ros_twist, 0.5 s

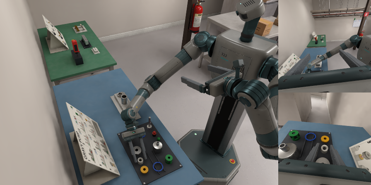R 767 -74 32, 29 74 -61, 93 -36 0, 46. L 547 38 577, -24 -92 -31, -97 22 9, 128. Base. Camera 1185 405 1076, -50 -57 -65, -75 66 -1

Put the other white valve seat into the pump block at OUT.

right_twist: {linear: {x: 0.000, y: 0.000, z: -0.001}, angular: {x: -0.01, y: -0.01, z: 0.00}}
right_gripper: {position: 0.021}
left_twist: {linear: {x: 0.000, y: 0.000, z: 0.000}, angular: {x: 0.00, y: 0.00, z: 0.00}}
left_gripper: {position: 0.128}
cmd_vel: {linear: {x: 0.000, y: 0.000}, angular: {z: 0.000}}
